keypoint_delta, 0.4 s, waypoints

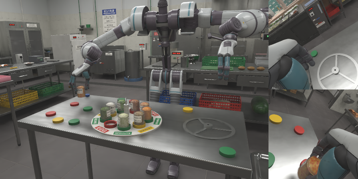R -366 331 1333, 0 100 0, -90 0 -44, 45, tips 21 26 153, 30 92 155, 6 90 154. L 429 198 1000, 0 100 -1, 37 1 93, 75, tips 21 -10 153, 30 -106 155, 6 -106 155. Base. Camera 445, -1 25 97, 100 3 0

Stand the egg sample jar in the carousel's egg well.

R580470374483500499515500502t504534490i499476494m501490497 L500500500502500505499500496t499500500i500499500m500500500 B500500500
